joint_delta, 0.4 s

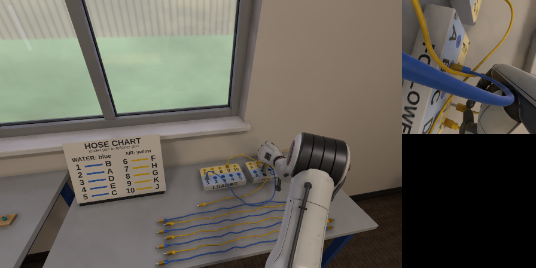R joints 36 42 99 129 42 121, 753 -415 84, 56 -70 -44, 78 62 0, 0, tips 24 52 155, 26 78 158, 9 64 89, -14 62 79, -32 60 72. Torso joints 469. Base. Camera 30 139 775, 82 -15 -56, -18 -98 0

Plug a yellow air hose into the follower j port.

R500508500504506491501t502512494i502488492m500500500r500500500l501500500 B500500500
